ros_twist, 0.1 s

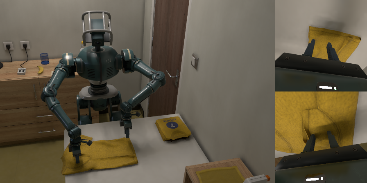R 562 -214 803, 0 0 -100, 100 -1 0, 40. L 464 121 865, 7 1 -100, 100 0 7, 39. Base. Camera 1891 -203 2077, -83 22 -51, 24 97 3

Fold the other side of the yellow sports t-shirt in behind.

right_twist: {linear: {x: -0.091, y: -0.003, z: 0.000}, angular: {x: 0.00, y: 0.00, z: 0.00}}
right_gripper: {position: 0.040}
left_twist: {linear: {x: -0.030, y: 0.004, z: -0.027}, angular: {x: -0.02, y: 0.08, z: 0.00}}
left_gripper: {position: 0.039}
cmd_vel: {linear: {x: 0.000, y: 0.000}, angular: {z: 0.00}}
